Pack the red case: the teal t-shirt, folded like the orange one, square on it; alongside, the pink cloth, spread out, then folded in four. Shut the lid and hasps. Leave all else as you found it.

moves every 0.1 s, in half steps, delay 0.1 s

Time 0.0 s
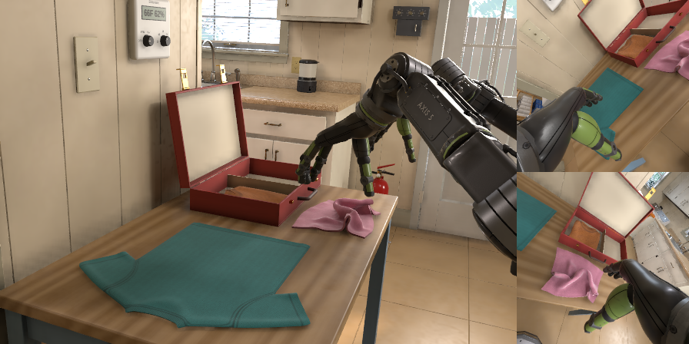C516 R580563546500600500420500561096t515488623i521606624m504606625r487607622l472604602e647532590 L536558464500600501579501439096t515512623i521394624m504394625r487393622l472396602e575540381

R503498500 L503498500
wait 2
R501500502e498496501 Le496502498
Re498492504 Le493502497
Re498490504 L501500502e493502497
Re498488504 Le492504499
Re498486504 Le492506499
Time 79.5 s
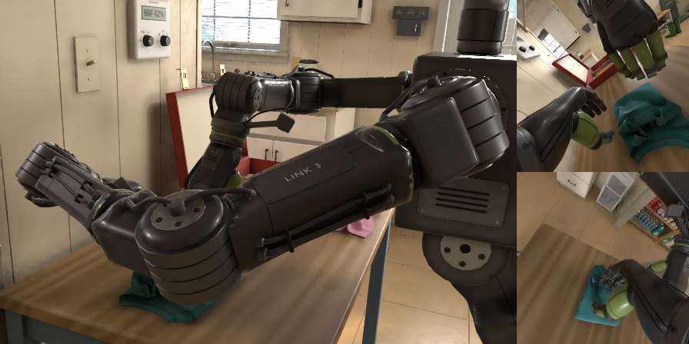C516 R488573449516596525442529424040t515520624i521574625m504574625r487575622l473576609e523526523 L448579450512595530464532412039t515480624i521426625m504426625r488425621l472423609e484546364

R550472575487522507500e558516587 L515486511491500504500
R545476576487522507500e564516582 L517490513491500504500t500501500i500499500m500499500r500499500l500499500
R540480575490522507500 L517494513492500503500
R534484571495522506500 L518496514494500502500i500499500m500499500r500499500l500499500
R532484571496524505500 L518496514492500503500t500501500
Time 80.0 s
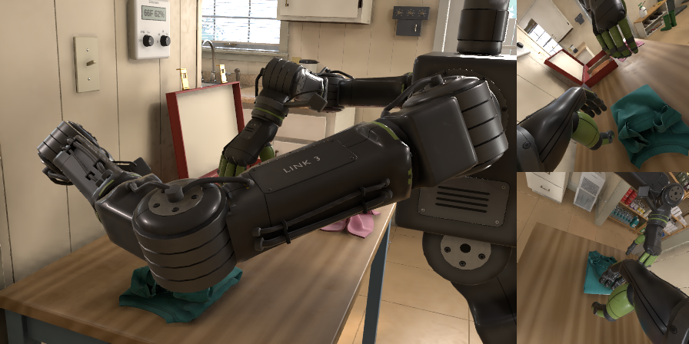C516 R499567469511599511425516436040t515520624i521574625m504574625r487575622l473576609e540528547 L451577453509597522464524410041t515481624i521425625m504425625r488425621l472423609e483543364

R532486571498524504500 L517496513492502503500t500501500i500499500m500499500r500499500l500499500
R532486571498524504500 L518496514495502504500
R532486571498522504500 L519498513494500502500t500502500i500498500m500499500r500498500l500499500
R530486572499522506500 L519500513492500503500i500499500m500499500r500499500l500499500
R530488572501522504500 L519498516495500504500i500499500m500499500r500499500l500499500
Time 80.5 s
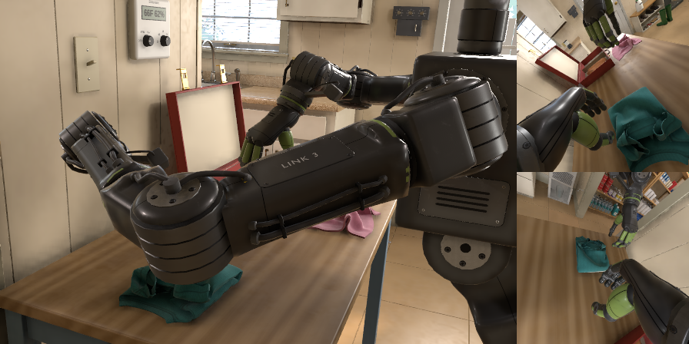C516 R507563488508600506412510454040t515520624i521574625m504574625r487575622l473576609e560527562 L455577456506599515463517409044t515482624i521424625m504424625r487423621l473421609e482542366

R529490571500522503500 L519498516495500504500m500499500l500499500
R529492568498520504500 L519498513494500502500t500501500i500499500m500499500r500499500l500499500
R528492566498520504500 L519498513494500502500m500499500l500499500
R527492564498520504500 L519500513494500502500i500499500m500499500r500499500l500499500
R523492562498518504500 L518500512495500504500t501501500i500499500r500499500l500499500
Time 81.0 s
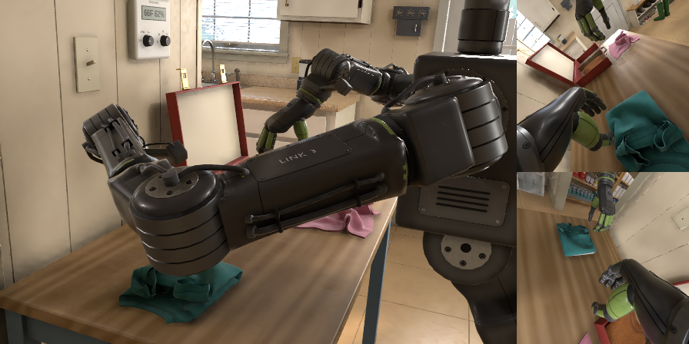C516 R514561507505600502404505472040t515520624i521574625m504574625r487575622l473576609e583525570 L460577460504599510462511408046t514484624i521423625m504422625r487422621l473420609e481541368

R523494560500516503500 L518498512497500502500i500499500m500499500r500499500l500499500e496494508
R521496556500516503500 L517500510496500501500e494490509
R520496552500516503500 L515500511496500501500t500501500i500499500m500499500r500499500l500499500
R517496547500514503500 L514500509497500502500
R516496543500512503500 L513500508497500502500
